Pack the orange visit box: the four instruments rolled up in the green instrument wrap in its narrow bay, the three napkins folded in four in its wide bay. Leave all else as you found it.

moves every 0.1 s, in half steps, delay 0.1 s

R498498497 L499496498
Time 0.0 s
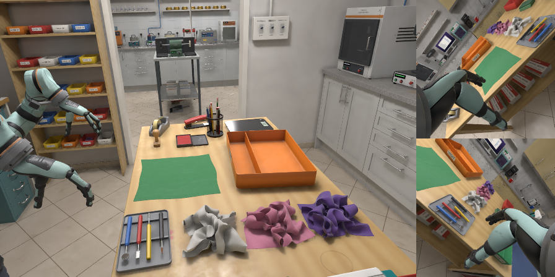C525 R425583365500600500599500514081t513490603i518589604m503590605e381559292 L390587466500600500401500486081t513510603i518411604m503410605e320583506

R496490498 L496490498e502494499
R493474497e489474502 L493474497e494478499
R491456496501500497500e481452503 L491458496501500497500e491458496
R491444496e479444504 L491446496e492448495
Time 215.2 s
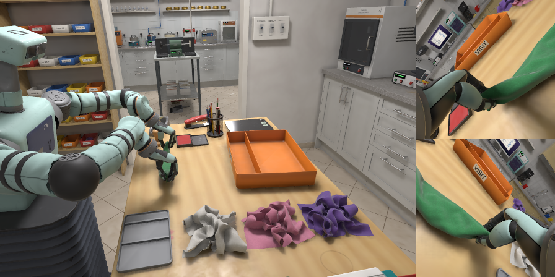C525 R463621444498600500599502514001t513530605i517544606m504543606e432570367 L456620498499600500401499487003t512474605i518459605m504458606e400585562

R497496499 Lt502485496
hold
Lm500504498
hold
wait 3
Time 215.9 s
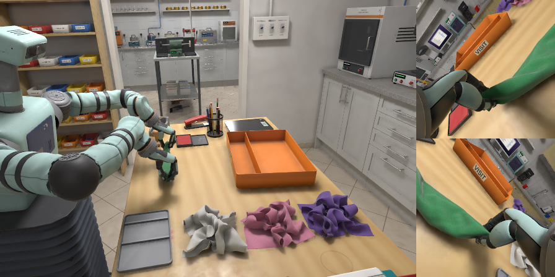C525 R463620444498600500599502514001t513530605i517544606m504543606e432570367 L456620498499600500401499487003t512474606i518459605m504458606e400585562

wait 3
R497492499 L497492499
R499488498 L497488499
R500482500 L497482499
R500478500 L499476498
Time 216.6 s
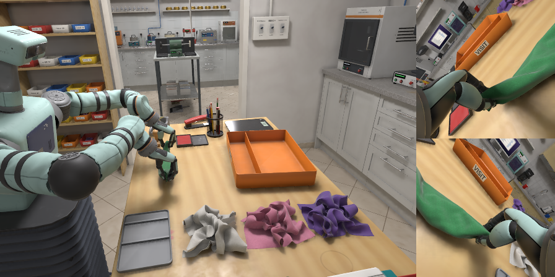C525 R463620444498600500599502514001t513530605i517544606m504543606e432569367 L456619498499600500401499487003t512474606i518459605m504458606e400584562

R499478498 L500476500
R499478498 L500478500
R500478500 L500476500
R501478502 L500476500
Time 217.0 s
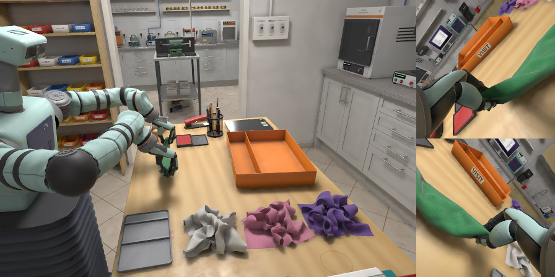C525 R464615444498600500599502514001t513530605i517544606m504543606e431566367 L456614498499600500401499487003t512474606i518459605m504458606e401582562

R500480500 L500478500
R500480500 L500478500
R503480501 L503476501
R503480501 L503478501
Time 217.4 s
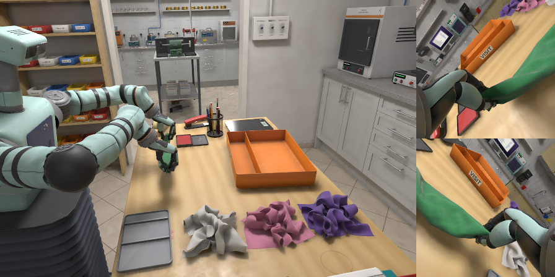C525 R464612445498600500599502514001t513530605i517544606m504543606e431564367 L457610498499600500401499487003t512474606i518459605m504458606e401579562

R503480501 L506478501
R504480502 L507478503
R504480502 L507478503
R504482502 L507478503
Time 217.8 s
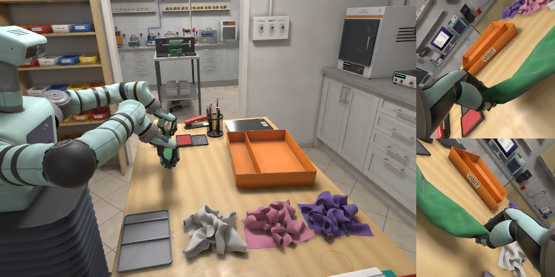C525 R465608445498600499599502514001t513530605i517544606m504543606e431562368 L458606498499600500401499487003t512474606i518459605m504458606e402576561

R505482504 L507480503
R505482504 L508480505
R504486502 L507484503
R503490501 L506488501
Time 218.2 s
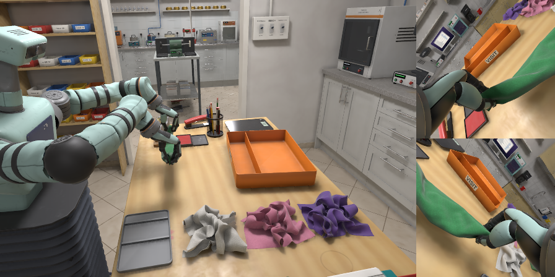C525 R467605446498600499599502514001t513530605i517544606m504543606e431560369 L461602499499600500401499487002t512474606i518459605m504458606e402574561

R500492500 L502490499
hold
L497496499
hold
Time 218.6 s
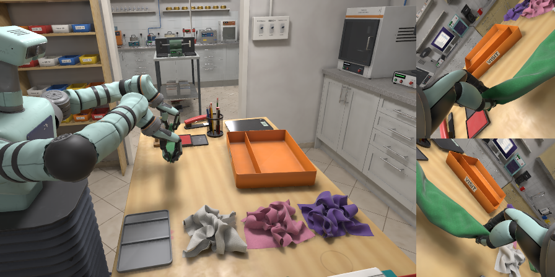C525 R468603446498600500599502514001t513530605i517544606m504543606e431560369 L462601500499600500401499487002t512474605i518459605m504458606e402574560

hold
hold
hold
hold
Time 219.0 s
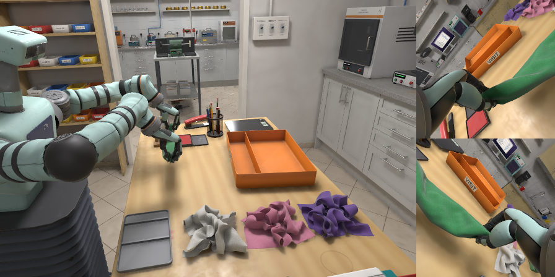C525 R468603446498600500599502514001t513530605i517544606m504543606e431560369 L462601500499600500401499487002t512474605i518459605m504458606e402574560

B503500500
B512500500
B525500500
B536500500
